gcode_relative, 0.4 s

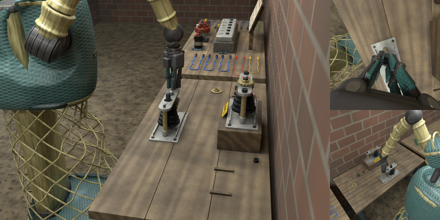R 563 -74 164, -1 0 -100, 73 -68 0, 15. Base. Camera 662 -1577 784, -8 89 -44, 100 8 -3

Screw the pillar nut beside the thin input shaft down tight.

G91 G1 X0.0 Y0.0 Z0.0 A0.0 B0.0 C0.0 S28.2
